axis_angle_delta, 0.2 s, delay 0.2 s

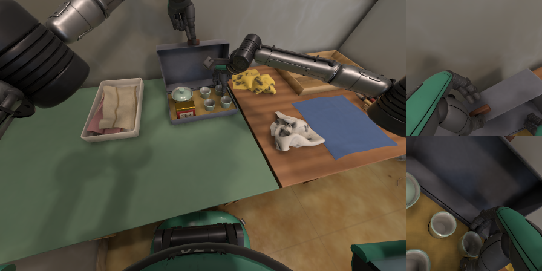R 653 -113 49, 2 0 -100, 98 21 2, 54, tips 15 12 124, 24 81 125, 6 81 125, -10 39 64, -22 40 57. L 734 -8 203, -5 -22 -97, -98 -17 9, 26, tips 15 -26 125, 24 -67 126, 6 -67 126, -10 -40 66, -21 -39 59. Base. Head -4 44. Camera 180 -6 425, 53 -5 -84, -7 -100 2

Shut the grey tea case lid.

right position: 0.0 0.0 0.5; rotation: -0.29 -0.29 0.91 0.1; gripper: 5.4; thumb: 0.0 0.0 0.0; index: 0.0 0.0 0.0; middle: 0.0 0.0 0.0; ring: 0.0 0.0 0.2; little: 0.0 0.0 0.2
left gripper: 2.6; thumb: 0.0 0.0 0.0; index: 0.0 0.0 0.0; middle: 0.0 0.0 0.0; ring: 0.0 0.0 0.0; little: 0.0 0.0 0.0
base: 0.0 0.0 0.0
head: 0.2 -0.1
